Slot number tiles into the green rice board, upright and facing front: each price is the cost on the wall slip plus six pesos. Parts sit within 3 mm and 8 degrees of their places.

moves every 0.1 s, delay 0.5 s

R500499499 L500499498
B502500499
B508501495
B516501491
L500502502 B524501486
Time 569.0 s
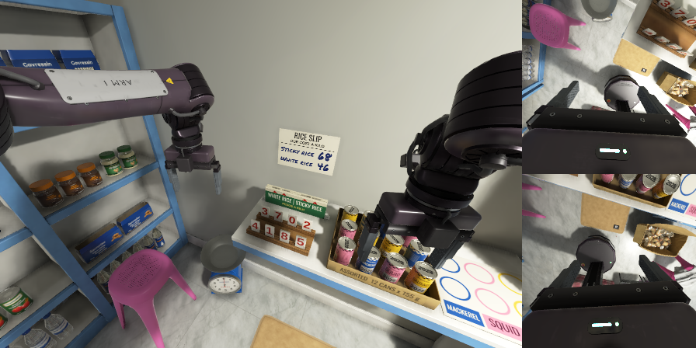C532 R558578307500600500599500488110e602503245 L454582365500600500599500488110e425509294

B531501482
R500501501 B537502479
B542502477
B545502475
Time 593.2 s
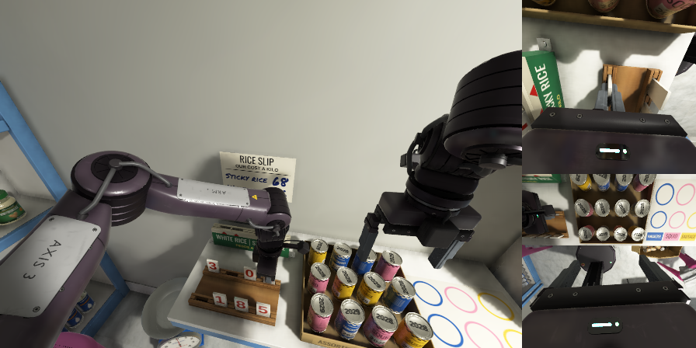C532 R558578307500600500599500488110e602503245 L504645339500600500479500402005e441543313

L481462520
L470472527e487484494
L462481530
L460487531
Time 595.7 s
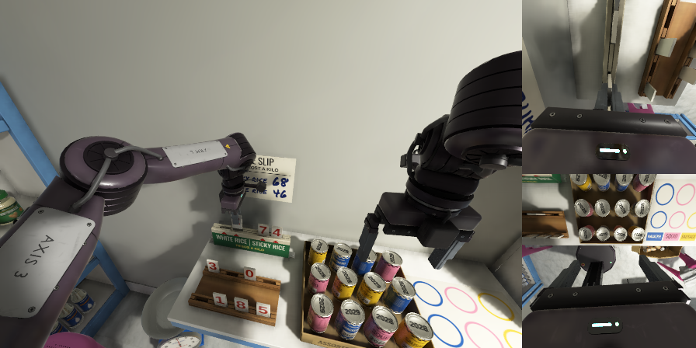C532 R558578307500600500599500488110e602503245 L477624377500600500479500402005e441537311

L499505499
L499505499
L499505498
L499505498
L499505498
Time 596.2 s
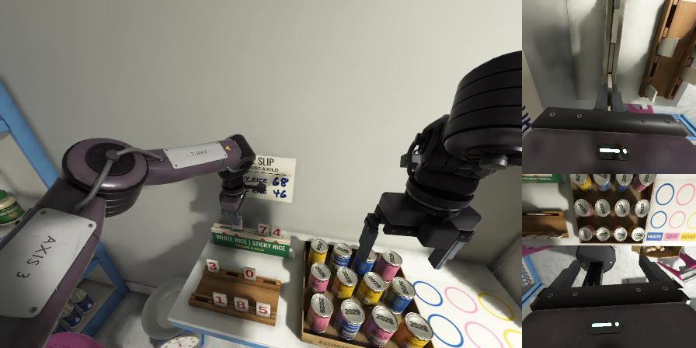C532 R558578307500600500599500488110e602503245 L477625377501600500479500402005e441538311

L499505498
L499505498
hold
hold
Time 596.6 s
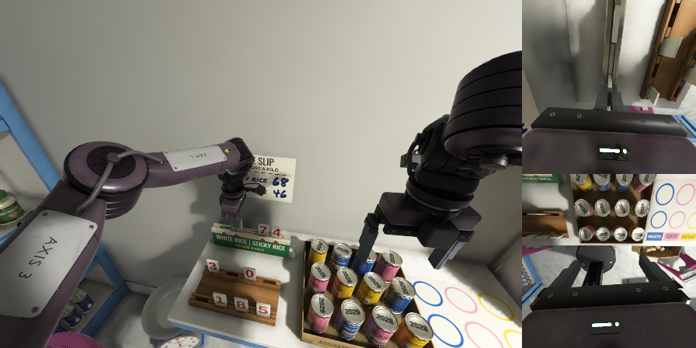C532 R558578307500600500599500488110e602503245 L477628377501600500479500402005e441539312

L499501498500500500531
hold
hold
hold
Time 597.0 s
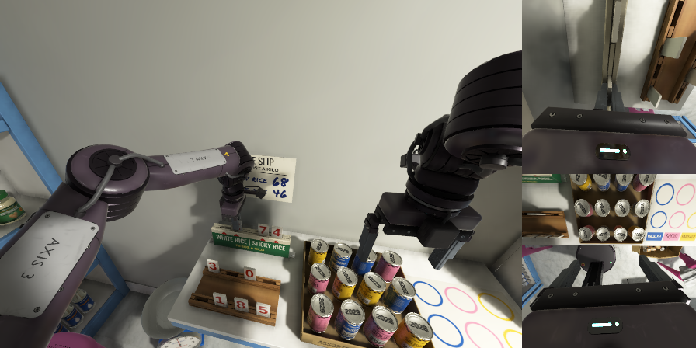C532 R558578307500600500599500488110e602503245 L477630377501600500479500402005e441540312

hold
L500499499
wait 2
L499496498
L499485499
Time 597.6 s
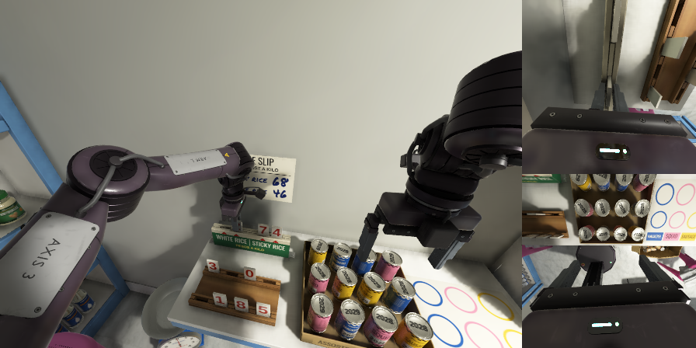C532 R558578307500600500599500488110e602503245 L477631377501600500479500402020e441541312

L499474497e507485497
L503467488
L507468477
L511479465
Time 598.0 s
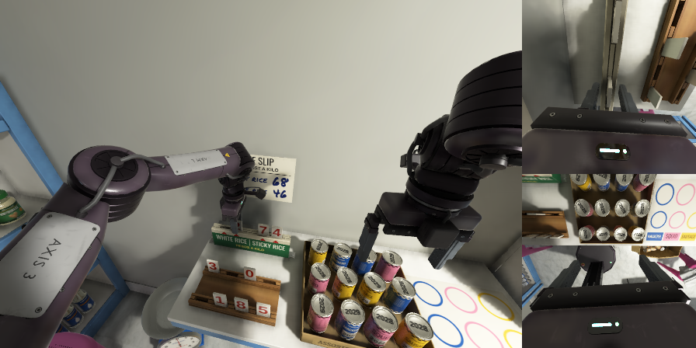C532 R558578307500600500599500488110e602503245 L477631377501600500479500402036e441541312

L514493456499500501500
L516501453
L517504453
L517507453e490499498
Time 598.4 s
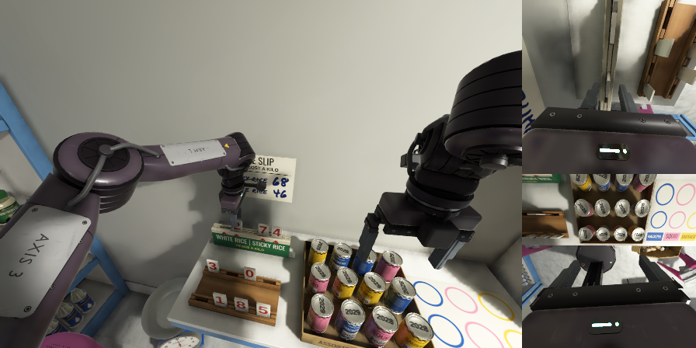C532 R558578307500600500599500488110e602503245 L478621375501600500479500402036e440534310

L517509453
L517511454
L516514454
L515518456
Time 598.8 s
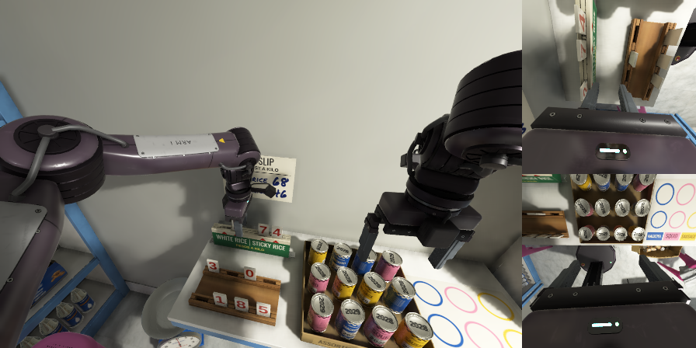C532 R558578307500600500599500488110e602503245 L484616358500600500479500402036e431529308

L514522459e509510505
L512528466
L508532475
L504532487
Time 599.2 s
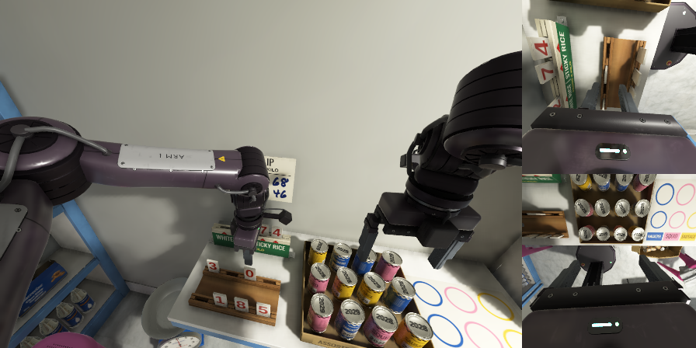C532 R558578307500600500599500488110e602503245 L492621338500600500479500402036e427529307

L501529496
L499523499500500500500
L499515499
L499507499
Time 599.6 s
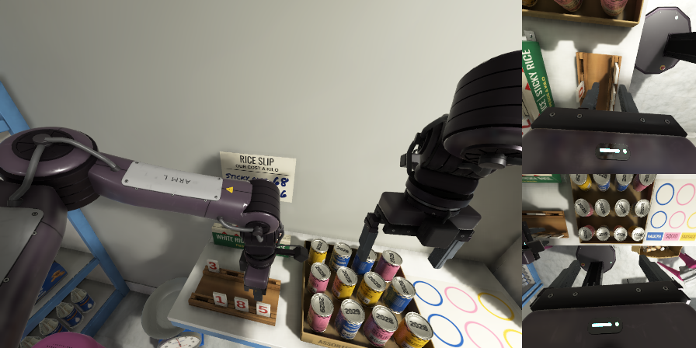C532 R558578307500600500599500488110e602503245 L498630320500600500479500402036e430534309

hold
hold
hold
hold
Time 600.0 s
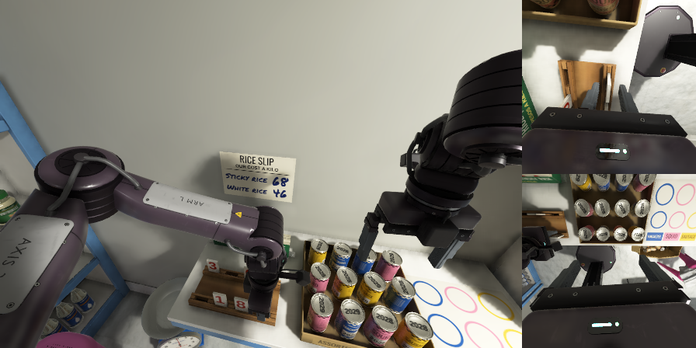C532 R558578307500600500599500488110e602502245 L499643317500600499479499402036e433541312

hold
hold
L499499500
hold
hold
L499500499500500500464
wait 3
